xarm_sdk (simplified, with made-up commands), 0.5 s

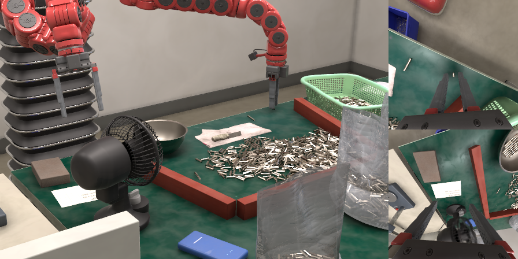R 650 -221 190, 38 -3 -92, 32 94 10, 80. L 534 525 23, 0 0 -100, -52 86 0, 24. Camera 2052 -864 752, -76 53 -37, 57 82 1
right.set_servo_cartesian([650.3, -221.3, 190.4, 173.7, 21.8, 158.9])
right.set_gripper_position(850)
left.set_servo_cartesian([533.8, 524.9, 23.1, 179.9, -0.1, -148.9])
left.set_gripper_position(253)

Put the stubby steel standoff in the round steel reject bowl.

right.set_servo_cartesian([650.3, -221.4, 190.3, 173.7, 21.8, 158.9])
left.set_servo_cartesian([533.5, 525.3, 11.5, 180.0, 0.4, -148.4])
